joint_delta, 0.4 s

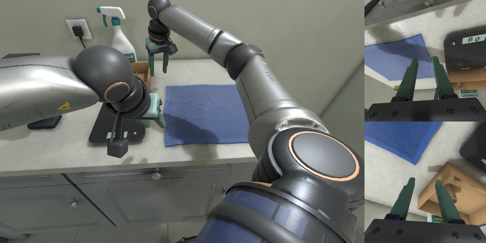R joints 87 54 -68 63 73 -93 26, 569 -462 983, 25 -8 -96, 34 94 1, 42. L joints 117 -14 -95 86 -82 57 -131, 342 -240 1014, 23 -43 -87, 82 57 -6, 30. Torso joints 298. Camera 93 -61 1321, 47 -53 -71, -75 -66 0

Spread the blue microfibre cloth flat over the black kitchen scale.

R471561510551527469509500 L430447453459414394415500
